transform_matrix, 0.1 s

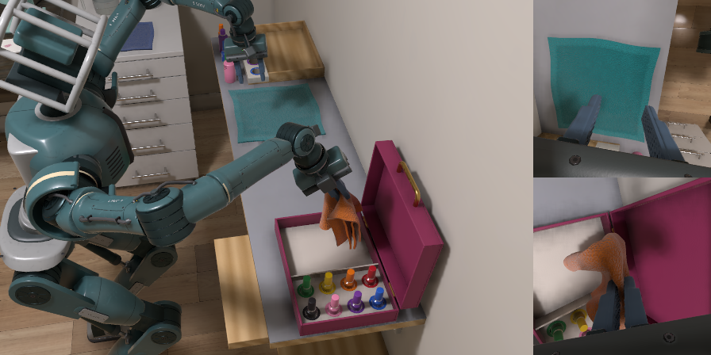R 625 -262 996, 53 0 -85, 85 0 53, 7. L 501 233 983, 14 -1 -99, -98 17 -14, 50. Base. Camera 319 -1088 1910, 12 70 -70, 99 -17 -1
right matrix: 0.004 0.851 0.525 0.625 1.000 -0.003 -0.001 -0.262 0.001 0.525 -0.851 0.996; gripper: 0.007
left matrix: -0.167 -0.976 0.137 0.501 -0.986 0.168 -0.006 0.233 -0.017 -0.136 -0.990 0.983; gripper: 0.050
base: 0.000 0.000 0.000

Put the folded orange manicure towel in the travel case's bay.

right matrix: 0.003 0.796 0.605 0.621 1.000 -0.004 0.000 -0.261 0.002 0.605 -0.796 0.987; gripper: 0.005
left matrix: -0.167 -0.976 0.138 0.501 -0.986 0.168 -0.005 0.233 -0.018 -0.137 -0.990 0.983
